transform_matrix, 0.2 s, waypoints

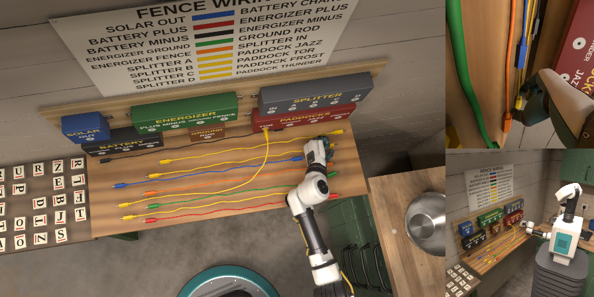R 502 -543 10, 13 -82 -56, 99 15 1, 17, tips 14 25 124, 15 68 125, 6 44 74, -10 40 66, -21 39 60. Base. Camera 288 -89 1293, 25 -10 -96, -37 -93 0
matrix: -0.076 0.988 0.132 0.502 0.553 0.152 -0.819 -0.543 -0.830 0.011 -0.558 0.010; gripper: 0.017; thumb: 0.014 0.025 0.124; index: 0.015 0.068 0.125; middle: 0.006 0.044 0.074; ring: -0.010 0.040 0.066; little: -0.021 0.039 0.060
base: 0.000 0.000 0.000

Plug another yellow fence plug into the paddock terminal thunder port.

matrix: -0.080 0.989 0.128 0.501 0.558 0.151 -0.816 -0.543 -0.826 0.006 -0.564 0.007; gripper: 0.008; thumb: 0.015 0.031 0.124; index: 0.015 0.063 0.125
